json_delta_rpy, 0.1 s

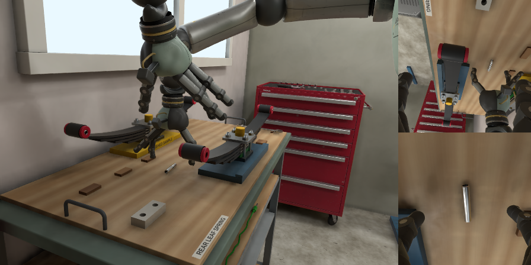R 619 -71 56, 0 0 -100, 100 9 0, 106, tips 0 -62 146, 23 103 129, 0 62 147, -23 102 129. L 505 117 236, 0 -42 -91, 100 7 -3, 126, tips 0 76 145, 23 -102 130, 0 -74 147, -23 -103 129. Base. Camera 226 620 343, 40 -88 -26, -91 -42 5

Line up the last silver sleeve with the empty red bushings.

{"right": {"grip": 0.72, "thumb": {"thumb_x": 0.0, "thumb_y": 2.1, "thumb_z": 0.1}, "middle": {"middle_x": 0.0, "middle_y": -3.4, "middle_z": 0.0}}}
